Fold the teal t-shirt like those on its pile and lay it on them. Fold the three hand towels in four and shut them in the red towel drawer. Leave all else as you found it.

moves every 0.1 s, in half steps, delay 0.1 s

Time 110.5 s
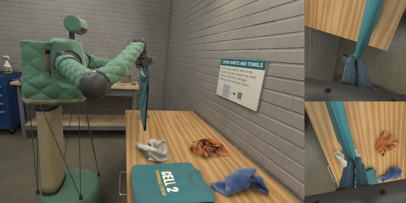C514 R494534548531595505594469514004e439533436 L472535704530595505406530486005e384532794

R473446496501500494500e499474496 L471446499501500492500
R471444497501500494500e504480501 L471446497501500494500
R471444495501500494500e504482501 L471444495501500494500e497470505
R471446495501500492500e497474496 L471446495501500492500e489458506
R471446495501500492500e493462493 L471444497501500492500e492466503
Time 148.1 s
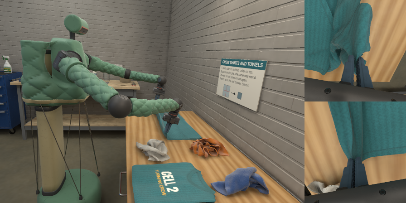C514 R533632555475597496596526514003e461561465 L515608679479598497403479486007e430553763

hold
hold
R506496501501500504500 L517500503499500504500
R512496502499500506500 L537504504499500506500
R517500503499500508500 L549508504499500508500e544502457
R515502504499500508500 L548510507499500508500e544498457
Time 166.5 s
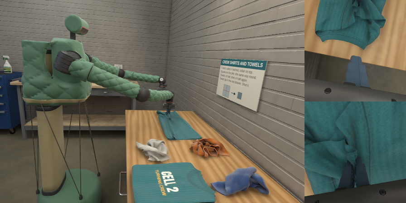C514 R549643685500600500599500514006e483568576 L535615732506591458401500486000e406554780

hold
R498498498
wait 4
R497486496
R495474497
R491466497
R488466498
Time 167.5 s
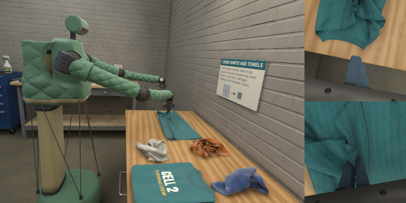C514 R549641684500600500599500514006e484567575 L535615732506591458401500486000e406554780

R487464496
R485464496
R483464497
R483464497
R481462495500500498500
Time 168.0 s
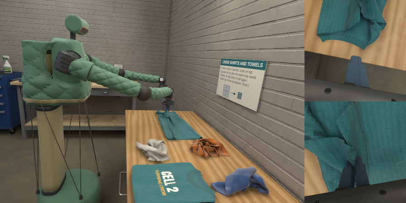C514 R546633684500600500599500514006e485564572 L535615732506591458401500486000e406553780

R477464496501500496500
R469464495501500496500
R465462494501500496500
R460460492
R456460491499500496500
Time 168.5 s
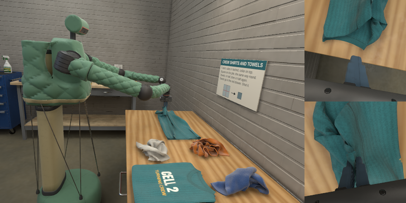C514 R539624683504600501599496514006e488562565 L535615732506591458401500486000e406553780

R450460490499500496500e500504490
R446460492501500496500
R442460491
R445460488499500496500
R465476494500500498500
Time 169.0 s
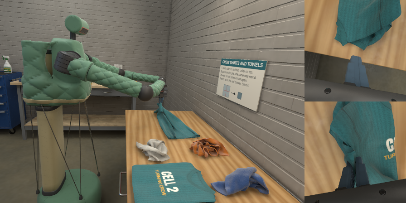C514 R527614681508600501599492514006e489561557 L535615732506591458401500486000e406554780

R485490496
hold
hold
hold
hold
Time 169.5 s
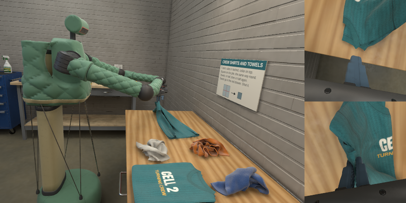C514 R522612681508600501599491514006e489560556 L535615732506591458401500486000e406554780

hold
hold
R498496498
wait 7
R523496502500500498500 L487478506502500500500
R547496505 L476460514504500501500
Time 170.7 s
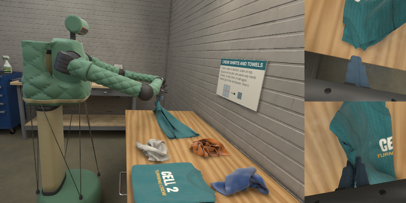C514 R522612681509600501599491514006e489560556 L535615732506591458401500486000e406554780

R558496507502500498500 L471450519506500501500
R556498507501500496500 L470452515506500501500
R554498506 L470452515
R551496504501500496500 L472450515504500501500
R549496504 L472452517506500501500
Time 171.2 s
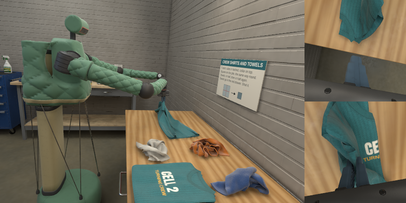C514 R536612683510599501598490514006e490557561 L528604737506592462401500485000e400549784

R547498505 L472452515506500501500
R545498505501500496500 L470452517504500501500e493480507
R543500503 L470452517504500501500
R541498504 L472450517506500501500
R539500504501500496500 L472454517506500501500
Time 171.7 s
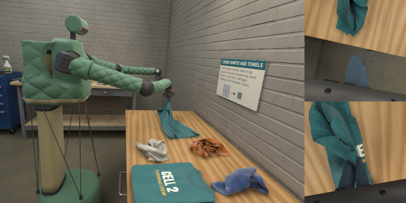C514 R549613684512599502598487514006e490554567 L521592742505594466401500485000e394542789

R537502504 L472452515506502501500
R537506502501500494500 L470450517
R535512503501500494500 L470450517504500501500
R533518503501500494500 L470452517506500501500
R531524503501500494500 L470452517506500501500
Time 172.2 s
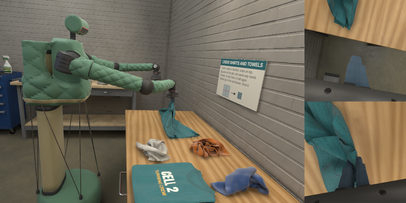C514 R559615686516599502598484514006e489553573 L514581747505595471401500485000e388537792

R529526501501500494500 L474454514504500501500
R525530502501500494500 L483470507
R522530500501500494500 L492486501502500500500
R514518500
hold
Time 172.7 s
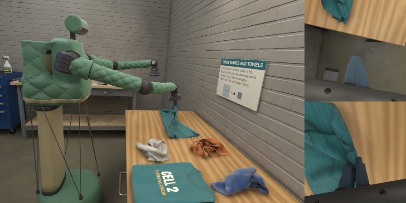C514 R567623687520598503597480514006e487555579 L509573750504596474401500485000e384534794

R498496498
L497496496
hold
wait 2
R498494498 L502500498498500500514
R496482499 L516512497490500500508e525510490
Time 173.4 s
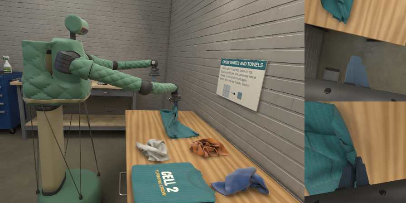C514 R568624687521598503597479514006e487555579 L509573750504597474401500485000e384534794

R494470501e493498530 L532528497481500497513
R494462503 L540534498477500496500
R492462503 L540538498477500496512
R494460503 L540536498477500496500
R494460501 L540536498477500496507
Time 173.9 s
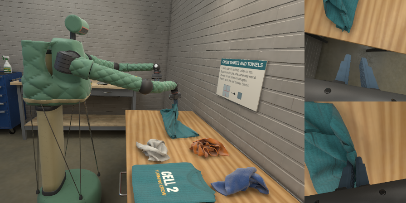C514 R567617688521598503597479514006e487553579 L519581750506590458401500486020e388538791

R494460501 L540532498477500496500
R494460501 L542536497475500496507
R492462501 L542536497475498496500
R492462503 L540536500477498496506
R494460503 L540534500477500496500e557538463
